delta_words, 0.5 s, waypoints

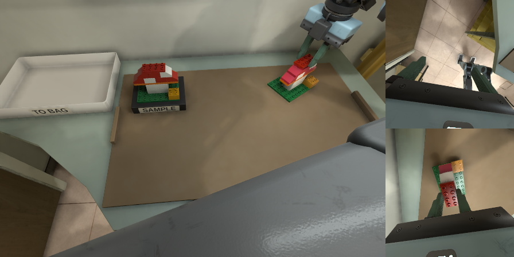R 332 338 450, 0 100 1, 56 1 -83, 31. L -421 316 -5, 0 100 0, 94 0 34, 110. Base. Head -20 58. Camera 453, 0 85 53, 100 0 0

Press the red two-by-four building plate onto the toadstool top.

R right 2 down 2 close 30 L right 0 B500500500
